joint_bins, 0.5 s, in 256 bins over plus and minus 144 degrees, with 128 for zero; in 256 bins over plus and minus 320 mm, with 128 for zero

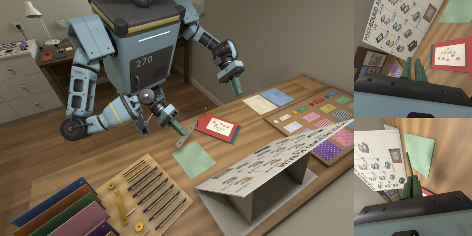R joints 46 40 -55 134 -2 -75 -31, 467 -136 78, 82 18 -54, -54 -8 -84, 3. L joints 62 40 -44 128 -151 72 -29, 531 126 183, 76 -36 -54, -62 -13 -78, 10. Torso joints 456. Base. Camera 803 -449 600, -55 47 -69, 67 74 -3

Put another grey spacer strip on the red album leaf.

120 112 116 119 87 135 136 0 128 128 128 128 128 128 128 24 128 128 128 128
